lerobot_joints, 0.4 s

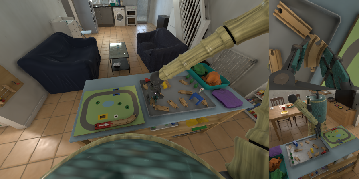R joints 133 21 32 127 -72 -38 58, 563 -92 75, 1 1 -100, -32 95 0, 43. Torso joints 573. Base. Camera 130 6 661, 68 6 -74, 9 -100 0
{"j1.pos": 132.6, "j2.pos": 20.8, "j3.pos": 32.2, "j4.pos": 127.4, "j5.pos": -71.8, "j6.pos": -38.5, "j7.pos": 58.2, "grip.pos": 38, "t1.pos": 573.2, "forward.pos": 0.0, "left.pos": 0.0, "turn_left.pos": 0.0}

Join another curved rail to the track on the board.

{"j1.pos": 135.0, "j2.pos": 9.8, "j3.pos": 35.7, "j4.pos": 130.8, "j5.pos": -70.2, "j6.pos": -32.7, "j7.pos": 85.4, "grip.pos": 29, "t1.pos": 571.9, "forward.pos": 0.1, "left.pos": 0.0, "turn_left.pos": 0.0}
